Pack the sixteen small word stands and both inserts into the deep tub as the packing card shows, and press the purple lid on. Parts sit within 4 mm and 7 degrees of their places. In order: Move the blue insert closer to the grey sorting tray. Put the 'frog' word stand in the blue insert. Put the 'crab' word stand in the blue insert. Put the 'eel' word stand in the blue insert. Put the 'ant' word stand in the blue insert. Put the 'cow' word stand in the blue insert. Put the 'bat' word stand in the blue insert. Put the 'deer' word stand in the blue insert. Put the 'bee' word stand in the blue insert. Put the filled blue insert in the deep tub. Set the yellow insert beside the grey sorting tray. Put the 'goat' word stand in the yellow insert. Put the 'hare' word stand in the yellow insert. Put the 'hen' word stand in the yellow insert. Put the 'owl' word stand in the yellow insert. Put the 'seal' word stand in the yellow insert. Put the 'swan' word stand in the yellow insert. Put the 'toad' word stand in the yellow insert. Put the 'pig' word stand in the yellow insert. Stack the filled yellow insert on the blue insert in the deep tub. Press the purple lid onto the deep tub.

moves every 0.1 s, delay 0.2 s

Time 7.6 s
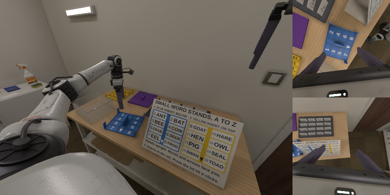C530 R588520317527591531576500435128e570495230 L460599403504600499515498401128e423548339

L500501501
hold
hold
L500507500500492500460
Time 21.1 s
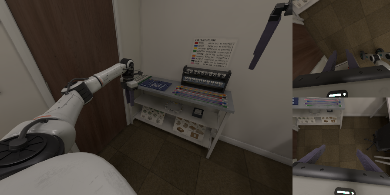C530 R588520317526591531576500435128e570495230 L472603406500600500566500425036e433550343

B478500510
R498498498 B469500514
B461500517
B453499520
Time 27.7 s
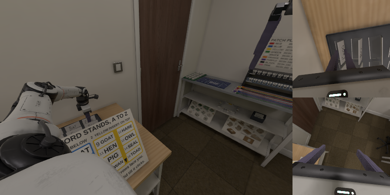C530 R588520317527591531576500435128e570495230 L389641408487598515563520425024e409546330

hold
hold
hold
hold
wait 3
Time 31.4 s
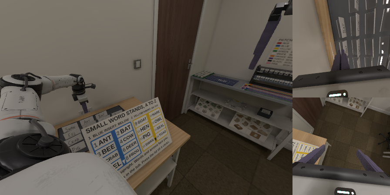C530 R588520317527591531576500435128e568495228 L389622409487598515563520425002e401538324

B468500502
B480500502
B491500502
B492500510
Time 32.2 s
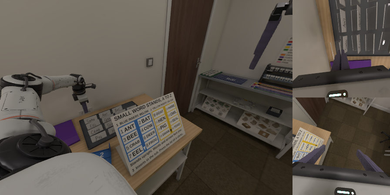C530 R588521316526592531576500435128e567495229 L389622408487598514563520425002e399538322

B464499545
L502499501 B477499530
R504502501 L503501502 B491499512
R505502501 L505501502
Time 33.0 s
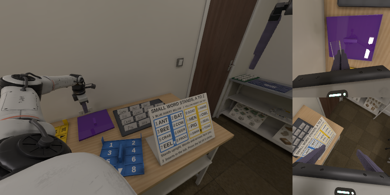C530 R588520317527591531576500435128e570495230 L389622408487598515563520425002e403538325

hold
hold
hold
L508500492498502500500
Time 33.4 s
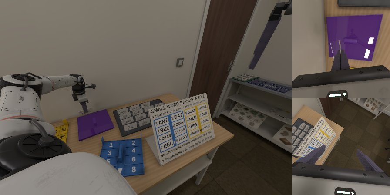C530 R588520317527591531576500435128e570495230 L389622408487598515563520425002e404538326

L519501482497503499500
L528501472495504499500
L535501465493506499500
L539501463492507498500
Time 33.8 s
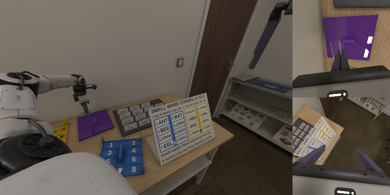C530 R588520317527591531576500435128e570495230 L393622405488598513562518423002e402535323

L540501463492507497500
L539501462492507497500
L539501462492507498500e496496494
L539501462492507498500
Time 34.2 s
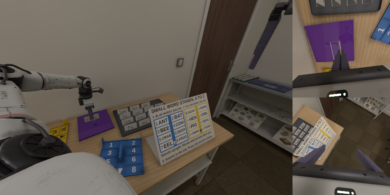C530 R588520317527591531576500435128e570495230 L410623389491599504554509416002e399528318

L539501463492507497500
L539502462492506497500
L539502462492506497500
L539501463493507496500
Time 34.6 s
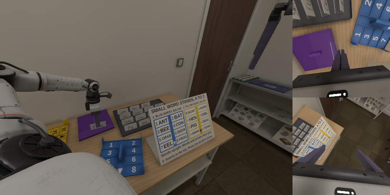C530 R588520317527591531576500435128e570495230 L427623372494600494544498410002e398526316

L539501463493507496500
L539501463493507496500
L539501463493507496500
L539500463493507496500
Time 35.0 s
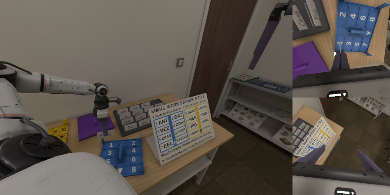C530 R588520317527591531576500435128e570495230 L446624354497599483533485407002e399527318

L538500463493506496500
L539501462493506496500
L539501463493507496500
L537501464493506496500
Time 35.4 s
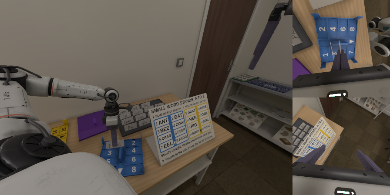C530 R588520317527591531576500435128e570495230 L462624339500597475524476406002e401531322

L535500467494505496500
L526500475495504496500
L516500484497503497500
L508500492
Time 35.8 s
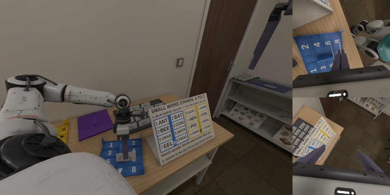C530 R588520317527591531576500435128e570495230 L480625322503594465512465407002e408542329

hold
hold
hold
L501506501
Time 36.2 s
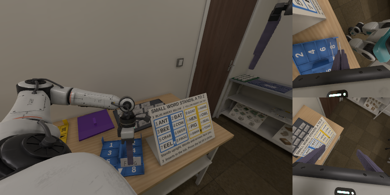C530 R588520317527591531576500435128e570495230 L483625319504593463510463408002e409543330

L503513502500500501500
L503520502
L503525501
L503526501
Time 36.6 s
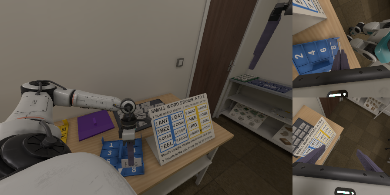C530 R588520317527591531576500435128e570495230 L484630320503593463510462408002e410547332

L502525500
L502519500
L501511501500500500522
L500505500
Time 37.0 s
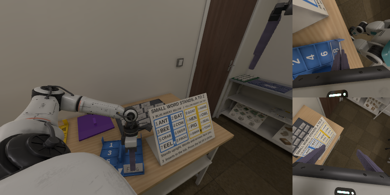C530 R588520317527591531576500435128e570495230 L485640320503593463510462408002e413552333

hold
hold
hold
hold
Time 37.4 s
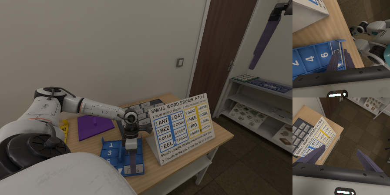C530 R588520317527591531576500435128e570495230 L485642320503593463510462408024e413552333

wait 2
L499489505
L499476510
L499464513
L499456515
L499456512500499500500
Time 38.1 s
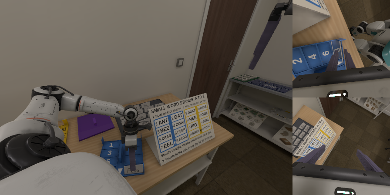C530 R588520317527591531576500435128e570495230 L484637322503593463510462408024e412550333

L497461512501498500500
L493473523502497499500
L490485538504494498500
L487496546505492498500
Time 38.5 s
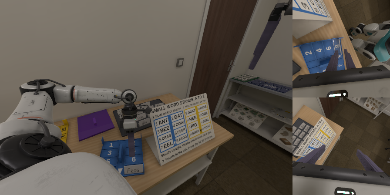C530 R588520317527591531576500435128e570495230 L483616329505593464512464407024e409543330

L486504549505492497500
L486509550506492497500
L485511549506492497500
L485513549506492497500
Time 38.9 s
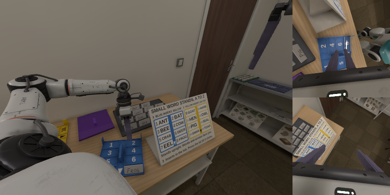C530 R588520317527591531576500435128e570495230 L478615347511595471520469407024e407540328

L486513549506492497500
L486513549505492496500
L486513549505491496500
L486513549506491496500
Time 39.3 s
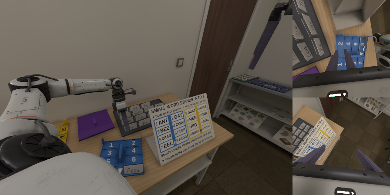C530 R588520317527591531576500435128e570495230 L472620369519596480530475408024e407541329

L487513549506492496500
L487513548505492496500
L488512545504492496500e518517511
L491510535504494497500e516512509
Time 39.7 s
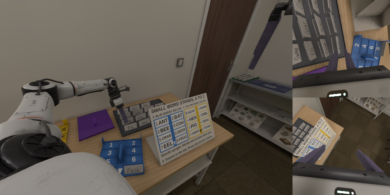C530 R588520317527591531576500435128e570495230 L465625390528596490540479411024e411547332

L495506524503496498500
L497503511
hold
L501500501
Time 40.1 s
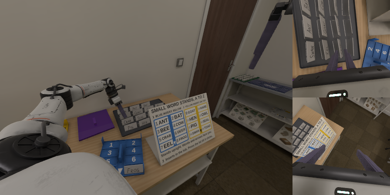C530 R588520317527591531576500435128e570495230 L460630406534594497548480414024e419553337

hold
hold
hold
hold
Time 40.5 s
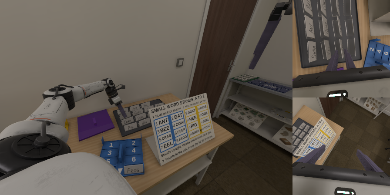C530 R588520317527591531576500435128e570495230 L460630407533594497548481414024e419553337

L503506499501499500500
L506514499
L507521499500499501500
L509524499
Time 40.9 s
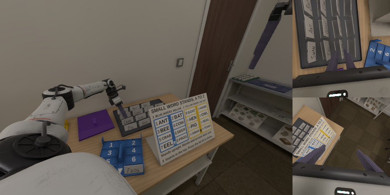C530 R588520317527591531576500435128e570495230 L461631406533594498548481414024e419553336

L507520499500499500500
L504514499
L502506500
hold
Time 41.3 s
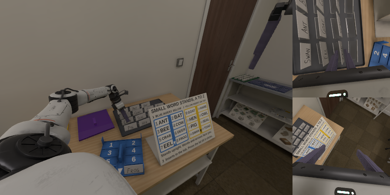C530 R588520317527591531576500435128e570495230 L465641406533594499550481415024e422558337

hold
L500500500500500500476
hold
hold
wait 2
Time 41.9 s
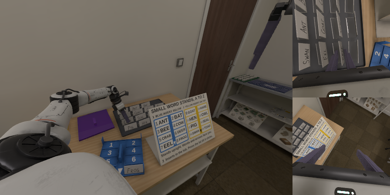C530 R588520317527591531576500435128e570495230 L465641406533594499550481415024e422558337

hold
hold
hold
L500488500
L500475500
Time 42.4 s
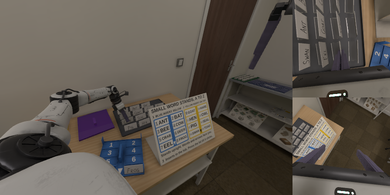C530 R588520317527591531576500435128e570495230 L465641406533594499550481415002e422558337

L499465498
L498463492499501500500
L495470476498504500500
L492481459497507499500
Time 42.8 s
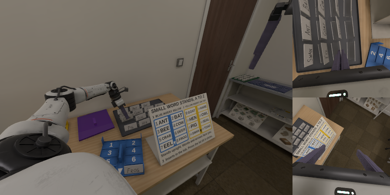C530 R588520317527591531576500435128e570495230 L465632406533594499550482415002e419554336

L490492448496508499500
L489498445495509499500
L489501444494509499500
L489502444494509499500e482476478
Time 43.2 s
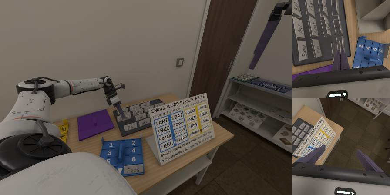C530 R588520317527591531576500435128e570495230 L462623390532594493542479412002e407542329

L489503444495509498500
L489502445495508498500
L488502445495508498500
L489502445495509498500
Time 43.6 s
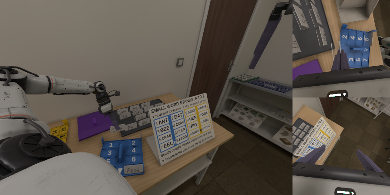C530 R588520317527591531576500435128e570495230 L457623365532593483530473408002e399529319

L489502446495509498500
L490502450495508498500
L493501462496506498500
L495500476497504499500
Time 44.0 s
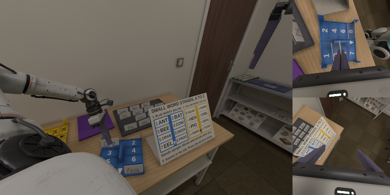C530 R588520317527591531576500435128e570495230 L452624338531591472516466407002e394519307

L497500489
hold
hold
hold
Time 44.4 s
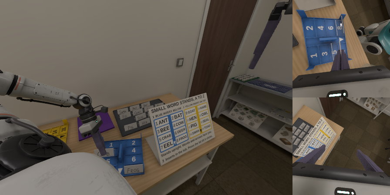C530 R588520317527591531576500435128e570495230 L450624329531589467511462408002e393517305

L500506499
L500513499
L500521500
L500526500e501514511
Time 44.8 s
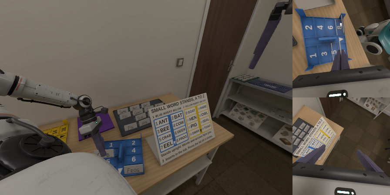C530 R588520317527591531576500435128e570495230 L450626329531589467511462408002e393517305

L500526500501500500500
L500524501
L500518500
L500511500500500500522
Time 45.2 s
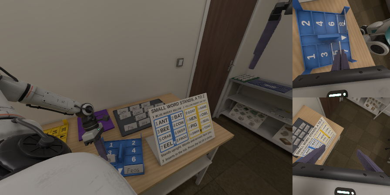C530 R588520317527591531576500435128e570495230 L450637329531589467511463408002e394523310

L500505500
hold
hold
hold
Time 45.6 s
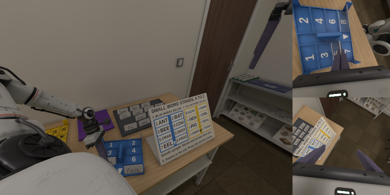C530 R588520317527591531576500435128e570495230 L450642329532589467510462408010e396526313

hold
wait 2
L496488504
L491476509
L490469515
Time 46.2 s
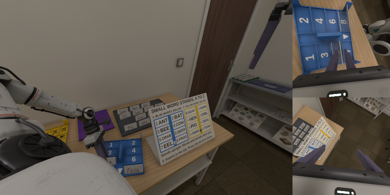C530 R588520317527591531576500435128e570495230 L450642329531589467511463408024e396526313

L491467522
L496474535
L502484546
L507491551
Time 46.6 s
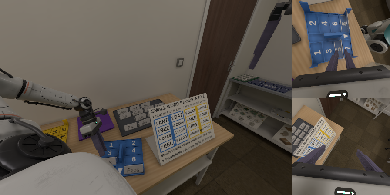C530 R588520317527591531576500435128e570495230 L445627338531589468511463408024e394522309

L508495552
L509497552
L509498550
L507499538
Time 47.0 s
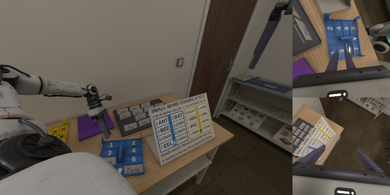C530 R588520317527591531576500435128e570495230 L448623360532589467510462408024e401533322

L504499525
L502500512
hold
L500500501
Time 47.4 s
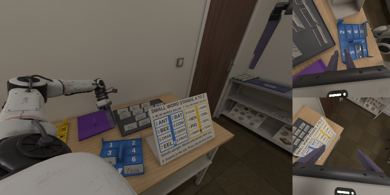C530 R588520317527591531576500435128e570495230 L451622374532589467510462408024e406541328

hold
hold
L501500505502499501500
L503500516505498502500
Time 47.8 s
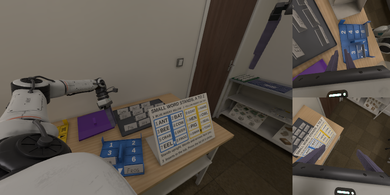C530 R588520317527591531576500435128e570495230 L451622375532589467510462408024e407542329

L506499531508496503500
L508498545511494504500
L509497553514491505500
L508495557515487505500
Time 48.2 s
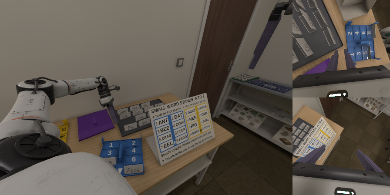C530 R588520317527591531576500435128e570495230 L453622388529593479517474405024e410545332

L506494556514485503500e518518509
L503496550512484502500e517520508
L498500540509485502500e514515505
L497500530507487501500e511510505
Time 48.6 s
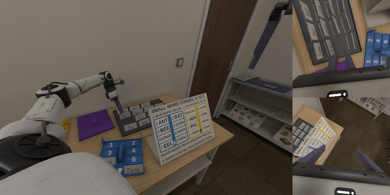C530 R588520317527591531576500435128e570495230 L455620409526596501535491407024e416551335

L498501518505491500500e505508502
L499501508e501503500
hold
hold
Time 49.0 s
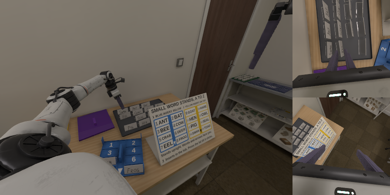C530 R588520317527591531576500435128e570495230 L454620420524596513550499414024e422556338

hold
L499512500
L499522500500500501500
L500524500
L500519501
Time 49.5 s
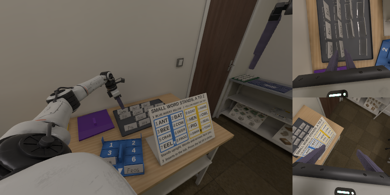C530 R588520317527591531576500435128e570495230 L454623420524596514550500414024e422558338

L500511500
hold
hold
hold
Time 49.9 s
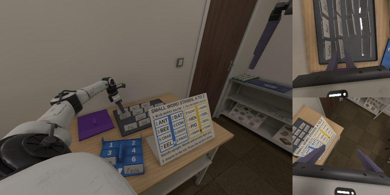C530 R588520317527591531576500435128e570495230 L454630420523596514550500414024e423560338

hold
hold
L502506500
L504513501501499500500
L506520503
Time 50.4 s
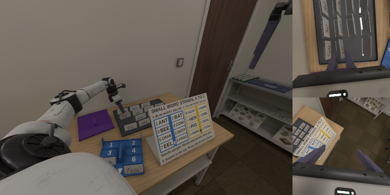C530 R588520317527591531576500435128e570495230 L454630420523596514550500414024e423560338

L507523504
L506520503
L503513502
hold
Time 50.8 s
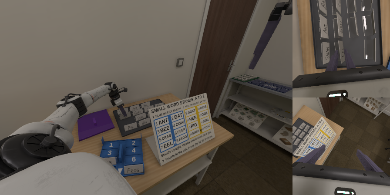C530 R588520317527591531576500435128e570495230 L457639421523596514551500414024e427563338

L501501500
L500500500500500500476
hold
hold
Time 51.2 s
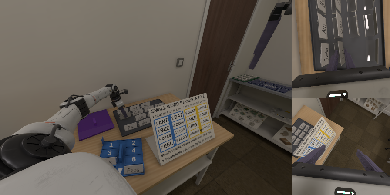C530 R588520317527591531576500435128e570495230 L457641422523596515551501414024e429565339

hold
hold
hold
hold
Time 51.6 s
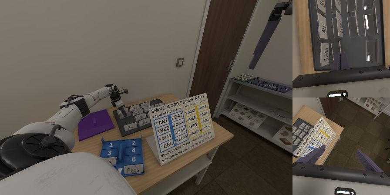C530 R588520317527591531576500435128e570495230 L457641422523596515551501414002e429565339

hold
L500488500
L500474500
L499465497
L499463491499501499500
L498471474497503499500
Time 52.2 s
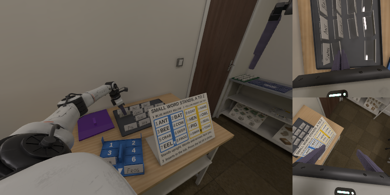C530 R588520317527591531576500435128e570495230 L457636422523596515551501414002e427563338

L497482457495505499500
L497491447494507499500
L498498442493507498500
L498501441492507498500
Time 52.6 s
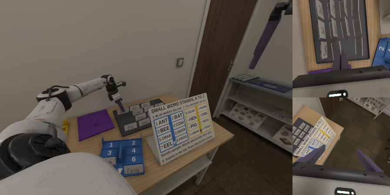C530 R588520317527591531576500435128e570495230 L457623411524596511548498412002e414552333

L497502442492507498500
L496502443493506498500
L496502443493506498500
L497502443493507497500
